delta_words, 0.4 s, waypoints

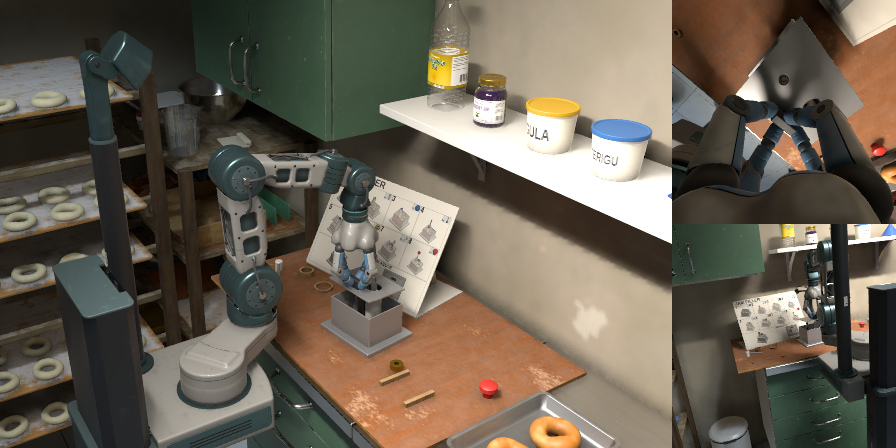R 43 943 1659, 0 100 0, 63 0 -78, 33, tips 0 -25 158, 13 0 154, 0 27 158, -14 0 154. Base. Camera 1117, 0 43 90, 100 0 0

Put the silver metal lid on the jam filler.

R down 9 tipaway 0 close 14t500528485i478500485m501458473r520500488 B500500500
